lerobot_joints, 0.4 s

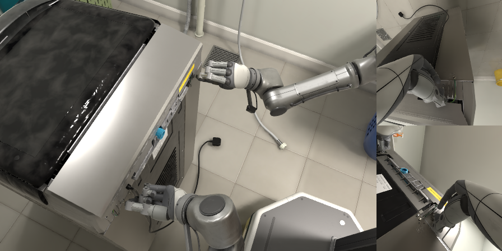R joints 5 31 -40 83 31 50 -32, 613 -220 -7, 97 23 -9, -2 45 89, 4, tips 17 36 123, 19 65 124, 7 47 79, -11 43 70. L joints 49 45 -97 107 -12 -66 -36, 632 165 -10, 96 25 -7, -5 45 89, 5, tips 17 -36 122, 19 -66 124, 7 -47 80, -11 -43 71. Torso joints 821. Base. Camera 453 275 718, 16 -42 -89, -93 -38 2
{"right_j1.pos": 4.8, "right_j2.pos": 31.3, "right_j3.pos": -40.2, "right_j4.pos": 82.6, "right_j5.pos": 31.0, "right_j6.pos": 50.3, "right_j7.pos": -32.4, "right_grip.pos": 4, "right_thumb_x.pos": 17.2, "right_thumb_y.pos": 35.7, "right_thumb_z.pos": 122.7, "right_index_x.pos": 19.1, "right_index_y.pos": 65.5, "right_index_z.pos": 124.0, "right_middle_x.pos": 7.2, "right_middle_y.pos": 47.3, "right_middle_z.pos": 78.8, "right_ring_x.pos": -11.0, "right_ring_y.pos": 43.1, "right_ring_z.pos": 69.7, "left_j1.pos": 49.0, "left_j2.pos": 44.8, "left_j3.pos": -96.5, "left_j4.pos": 106.7, "left_j5.pos": -12.2, "left_j6.pos": -66.3, "left_j7.pos": -36.5, "left_grip.pos": 5, "left_thumb_x.pos": 17.2, "left_thumb_y.pos": -35.5, "left_thumb_z.pos": 122.3, "left_index_x.pos": 18.7, "left_index_y.pos": -66.4, "left_index_z.pos": 124.0, "left_middle_x.pos": 7.0, "left_middle_y.pos": -47.1, "left_middle_z.pos": 80.1, "left_ring_x.pos": -10.9, "left_ring_y.pos": -43.2, "left_ring_z.pos": 71.4, "t1.pos": 821.0, "forward.pos": 0.0, "left.pos": 0.0, "turn_left.pos": 0.0}

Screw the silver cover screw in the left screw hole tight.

{"right_j1.pos": 2.4, "right_j2.pos": 39.5, "right_j3.pos": -37.1, "right_j4.pos": 99.2, "right_j5.pos": 17.5, "right_j6.pos": 14.3, "right_j7.pos": -48.3, "right_grip.pos": 5, "right_thumb_x.pos": 16.9, "right_thumb_y.pos": 35.4, "right_thumb_z.pos": 122.7, "right_index_x.pos": 19.1, "right_index_y.pos": 65.3, "right_index_z.pos": 124.0, "right_middle_x.pos": 6.7, "right_middle_y.pos": 47.3, "right_middle_z.pos": 80.0, "right_ring_x.pos": -11.0, "right_ring_y.pos": 43.4, "right_ring_z.pos": 71.0, "left_j1.pos": 30.1, "left_j2.pos": 50.9, "left_j3.pos": -72.6, "left_j4.pos": 101.2, "left_j5.pos": -36.4, "left_j6.pos": -27.8, "left_j7.pos": -2.4, "left_grip.pos": 5, "left_thumb_x.pos": 17.5, "left_thumb_y.pos": -35.3, "left_thumb_z.pos": 122.7, "left_index_x.pos": 18.3, "left_index_y.pos": -65.9, "left_index_z.pos": 124.0, "left_middle_x.pos": 7.0, "left_middle_y.pos": -46.8, "left_middle_z.pos": 80.0, "left_ring_x.pos": -10.9, "left_ring_y.pos": -43.3, "left_ring_z.pos": 71.2, "t1.pos": 820.7, "forward.pos": -0.1, "left.pos": 0.0, "turn_left.pos": 0.0}
